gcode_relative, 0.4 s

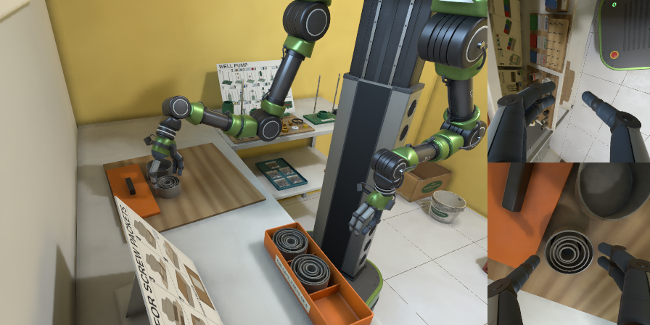R 578 -349 869, 0 -1 -100, -96 -29 0, 88, tips 0 -53 146, 12 52 147, -12 52 147. L 218 183 779, 44 -11 -89, -86 22 -46, 40, tips 0 29 145, 12 -28 147, -12 -28 147. Base. Camera 1026 439 1450, -62 -60 -51, -71 70 4

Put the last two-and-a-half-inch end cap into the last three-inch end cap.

T1 G91 G1 X-0.6 Y-0.3 Z-13.5 A0.0 B0.0 C0.0 S86.1
T1 M100 (thumb) 0.0 1.5 0.0
T1 M100 (index) 0.0 -1.7 0.0
T1 M100 (middle) 0.0 -2.8 0.2
T2 G91 G1 X0.0 Y0.0 Z0.0 A0.0 B0.0 C0.0 S39.4
